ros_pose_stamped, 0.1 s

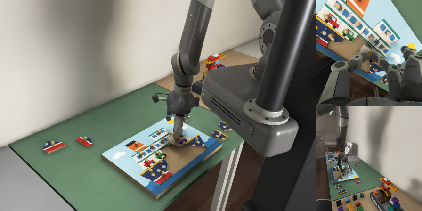R 368 75 84, 0 0 -100, 87 -50 0, 7, tips 0 -19 175, 30 96 176, 0 12 178, -30 98 175. Base. Camera -436 630 782, 74 -43 -52, -45 -89 9
pose: {position: {x: 0.3677, y: 0.0751, z: 0.0839}, orientation: {x: 0.866, y: 0.500, z: 0.000, w: 0.001}}
gripper: {position: 0.0071}
thumb: {thumb_x: 0.0000, thumb_y: -0.0186, thumb_z: 0.1754}
index: {index_x: 0.0303, index_y: 0.0956, index_z: 0.1757}
middle: {middle_x: 0.0000, middle_y: 0.0118, middle_z: 0.1775}
ring: {ring_x: -0.0303, ring_y: 0.0985, ring_z: 0.1751}
base: {forward: 0.0000, left: 0.0000, turn_left: 0.000}

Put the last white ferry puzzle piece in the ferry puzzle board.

pose: {position: {x: 0.3501, y: 0.0955, z: 0.0768}, orientation: {x: 0.879, y: 0.477, z: 0.003, w: -0.002}}
gripper: {position: 0.0000}
thumb: {thumb_x: 0.0000, thumb_y: -0.0102, thumb_z: 0.1725}
index: {index_x: 0.0303, index_y: 0.0952, index_z: 0.1759}
middle: {middle_x: 0.0000, middle_y: -0.0017, middle_z: 0.1718}
ring: {ring_x: -0.0303, ring_y: 0.0987, ring_z: 0.1751}
base: {forward: -0.0001, left: 0.0000, turn_left: 0.000}
